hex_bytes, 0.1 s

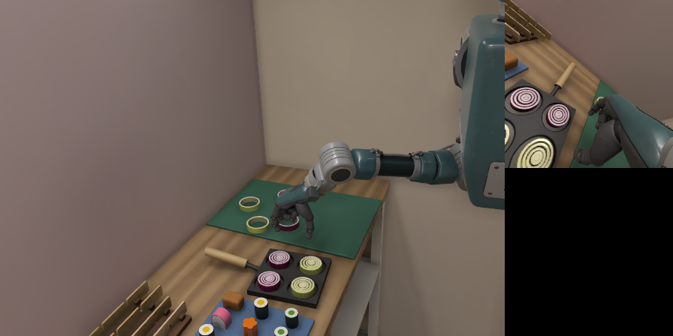R 45 596 863, -1 100 2, -88 -2 47, 45, tips 15 6 124, 15 88 126, 6 43 74, -9 41 66, -21 39 59. Base. Camera 660, -4 43 90, 100 9 0

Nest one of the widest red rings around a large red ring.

70D88F81680080080087F800800800800800800800800800800800800800800800800800800
